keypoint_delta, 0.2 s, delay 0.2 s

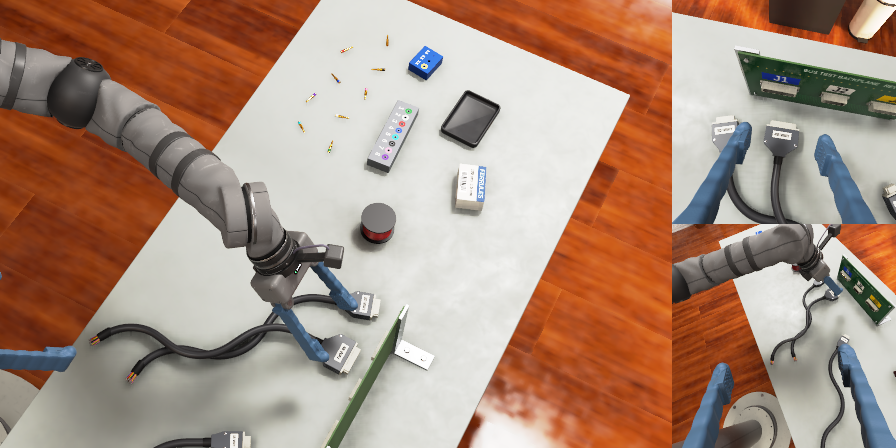R -315 1216 579, 45 74 49, 72 2 -69, 124. L 58 1477 703, 49 84 -25, -45 0 -89, 77. Camera 1563, 4 86 51, 100 -4 0

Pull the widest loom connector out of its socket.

R500500500500500500500500500 L487445507498501500498501500
